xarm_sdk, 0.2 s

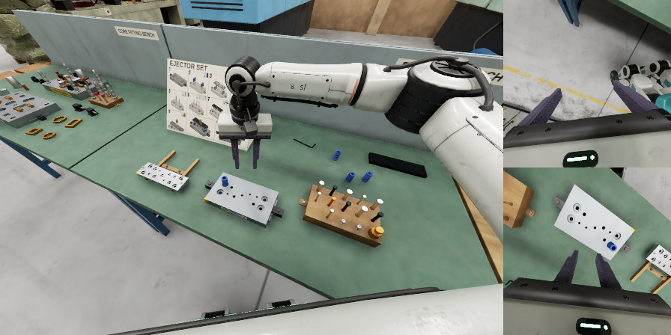R 505 -35 104, 1 1 -100, 11 99 1, 44. L 229 531 225, 0 0 -100, 0 -100 0, 128. Base. Head -7 49. Camera 148 -9 495, 65 -8 -75, -12 -99 0
right.set_servo_cartesian([505.0, -34.6, 103.9, 179.5, 0.5, 173.9])
right.set_gripper_position(290)
left.set_servo_cartesian([229.2, 530.6, 225.1, 180.0, -0.1, 0.1])
left.set_gripper_position(850)
base.move(0.0, 0.0, 0.0)
head.move(-6.8, 48.8)

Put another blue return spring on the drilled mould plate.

right.set_servo_cartesian([516.0, -86.2, 104.9, 180.0, 0.0, 169.9])
left.set_servo_cartesian([229.2, 530.7, 225.1, 180.0, -0.1, 0.1])
base.move(-0.2, 0.1, 0.0)
